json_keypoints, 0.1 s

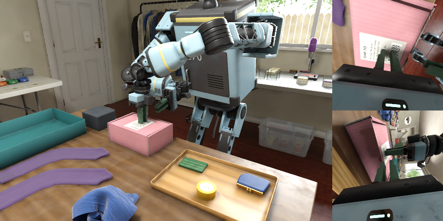R 366 -51 914, 97 11 -21, 21 5 98, 12. L 473 -37 896, 4 -1 -100, -99 -10 -3, 16. Base. Camera 1064 647 1277, -69 -64 -35, -68 74 -1
{"right": {"points": [249.6, -64.1, 939.6, 363.0, -52.0, 898.7, 369.5, -50.3, 930.0]}, "left": {"points": [469.1, -36.0, 1015.7, 455.5, -38.7, 895.2, 491.1, -35.2, 896.4]}, "base": [0.0, 0.0, 0.000]}

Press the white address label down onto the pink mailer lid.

{"right": {"points": [249.5, -64.0, 939.7, 362.8, -51.9, 898.9, 369.4, -50.3, 930.2]}, "left": {"points": [469.2, -35.6, 1013.1, 455.5, -38.3, 892.6, 491.0, -34.9, 893.8]}, "base": [0.1, -0.1, 0.000]}
